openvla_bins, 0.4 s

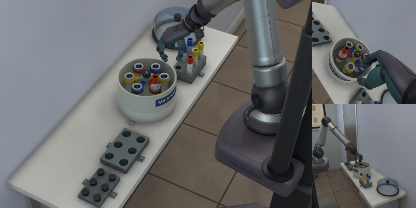R 56 -166 1817, -1 71 70, -100 -4 3, 28, tips 15 25 125, 24 68 125, 6 69 125, -10 40 65, -21 38 57. Base. Camera 1365, 0 -71 -71

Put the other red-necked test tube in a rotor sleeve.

167 107 180 127 143 142 75 128 128 128 128 128 128 128 128 128 128 128 129 128 128 129 128 128 128
